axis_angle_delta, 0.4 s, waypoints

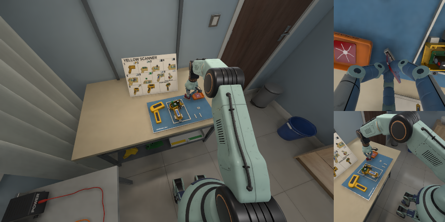R 639 -56 866, 0 0 -100, 12 99 0, 0, tips 0 -8 145, 8 5 146, -6 2 145. Base. Camera 45 201 1512, 58 -8 -81, -13 -99 0

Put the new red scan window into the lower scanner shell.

position: -1.7 2.4 4.0; rotation: 0.04 0.10 -0.99 10.8; gripper: 0.8; thumb: 0.0 1.4 -0.8; index: -2.1 -1.3 -1.5; middle: 1.9 -0.9 -1.4
base: 0.0 0.0 0.0
